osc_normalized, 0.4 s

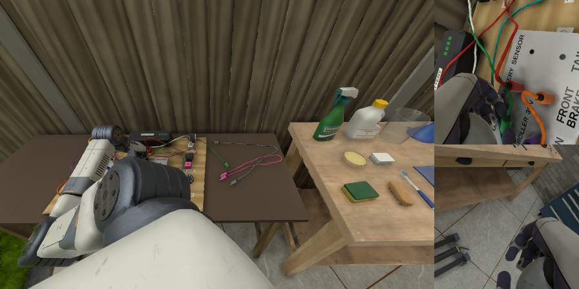R 392 -471 1092, 0 0 -100, 100 0 0, 6, tips 18 32 106, 18 62 108, 7 44 74, -10 40 66, -22 39 59. L 40 685 859, -31 6 -95, -87 -42 26, 8, tips 17 -31 107, 18 -63 108, 6 -43 74, -10 -40 66, -21 -39 59. Base. Head 58 43. Camera 93 70 1447, 38 62 -69, 85 -52 0

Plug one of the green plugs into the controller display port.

[0.000, 0.000, 0.000, 0.000, 0.000, 0.000, 0.86, 0.000, 0.000, 0.000, 0.000, 0.000, 0.000, 0.000, 0.000, 0.000, 0.000, 0.000, 0.000, 0.000, 0.000, 0.000, 0.000, 0.000, -0.014, 0.000, 0.000, 0.000, 0.84, 0.000, 0.000, 0.000, 0.000, 0.000, 0.000, 0.000, 0.000, 0.000, 0.000, 0.000, 0.000, 0.000, 0.000, 0.000, 0.000, 0.000, 0.000, 0.000, 0.000]
